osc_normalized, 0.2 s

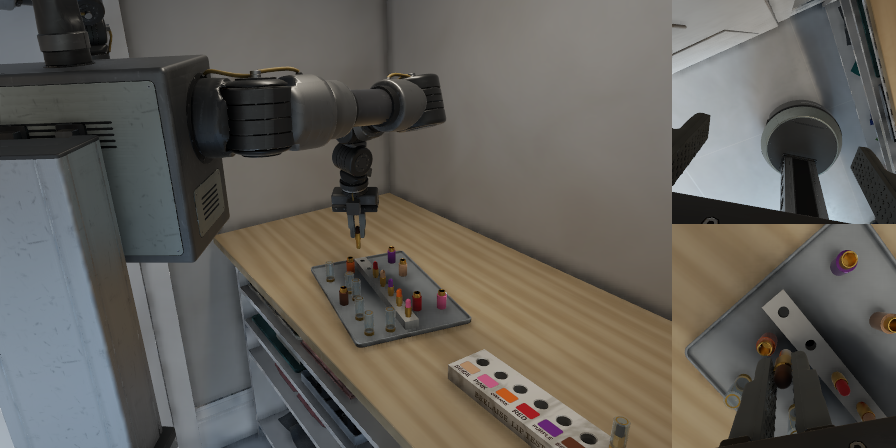R 581 -350 123, 18 -1 -98, -6 -100 0, 13. L 578 258 434, 0 0 -100, 0 -100 0, 110. Camera -712 -467 675, 92 12 -38, 11 -99 -5

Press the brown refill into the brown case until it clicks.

[-0.281, 0.046, 0.010, -0.002, -0.014, -0.048, 1.00, 0.000, 0.000, 0.000, 0.000, 0.000, 0.000, -1.00]
